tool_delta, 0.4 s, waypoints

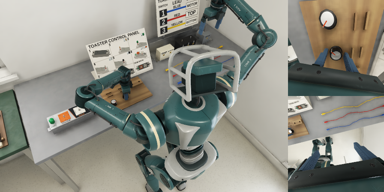R 376 585 936, 0 100 0, 86 0 51, 110. L -86 987 785, 0 100 1, -26 -1 97, 50. Base. Camera 1016, 3 78 62, 100 -4 0

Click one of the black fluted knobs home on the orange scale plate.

R500500500 L500500500500500500460 B500500500
